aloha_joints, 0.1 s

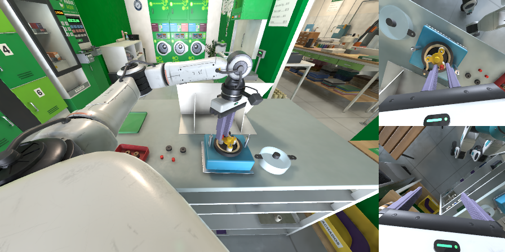R joints -27 125 50 99 -56 101 -145, 397 -333 1139, 0 0 -100, 0 100 0, 128. L joints 95 49 -84 98 -85 100 -47, 472 250 979, 0 0 -100, -99 12 0, 26. Torso joints 342. Base. Head 48 39. Camera 127 64 1323, 52 58 -63, 74 -67 0
[1.652, 0.858, -1.458, 1.719, -1.491, 1.738, -0.818, 0.20, -0.465, 2.181, 0.867, 1.728, -0.977, 1.756, -2.533, 1.00, 0.342, 0.000, 0.000, 0.000, 0.837, 0.679]

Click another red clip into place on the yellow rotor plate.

[1.662, 0.856, -1.453, 1.715, -1.483, 1.749, -0.818, 0.20, -0.465, 2.181, 0.867, 1.728, -0.977, 1.755, -2.533, 1.00, 0.342, 0.000, 0.000, 0.000, 0.836, 0.680]
